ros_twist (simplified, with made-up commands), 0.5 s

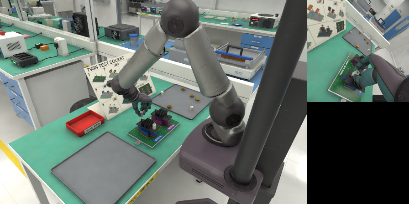R 440 17 120, -2 -4 -100, 0 -100 4, 7, tips 15 37 123, 24 58 125, 6 58 124, -10 43 56, -22 42 51. Base. Camera -96 616 680, 52 -67 -53, -79 -62 1

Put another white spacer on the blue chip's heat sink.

twist: {linear: {x: 0.000, y: 0.001, z: -0.021}, angular: {x: 0.00, y: 0.00, z: 0.00}}
gripper: {position: 0.000}
thumb: {thumb_x: 0.000, thumb_y: 0.000, thumb_z: 0.000}
index: {index_x: 0.000, index_y: 0.000, index_z: 0.000}
middle: {middle_x: 0.000, middle_y: 0.000, middle_z: 0.000}
ring: {ring_x: 0.000, ring_y: 0.000, ring_z: 0.000}
little: {little_x: 0.000, little_y: 0.000, little_z: 0.000}
cmd_vel: {linear: {x: 0.000, y: 0.000}, angular: {z: 0.000}}
